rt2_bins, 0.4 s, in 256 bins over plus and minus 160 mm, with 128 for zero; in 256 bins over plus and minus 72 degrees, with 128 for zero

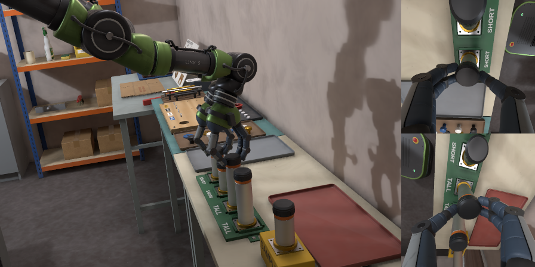R 627 -18 994, 12 4 -99, 90 42 12, 34, tips 0 -25 144, 12 25 146, -12 26 146. L 605 178 943, 4 -2 -100, -100 -1 -4, 34, tips 0 26 144, 12 -26 146, -12 -25 146. Base. Camera 500 -1073 1439, 5 94 -33, 99 -9 -10

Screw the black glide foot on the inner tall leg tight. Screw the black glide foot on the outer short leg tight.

0 128 129 127 127 128 40 216 128 128 128 128 128 128 128 128 128 129 128 128 128 128 40 215 128 128 128 128 128 128 128 128 128 128 128 128
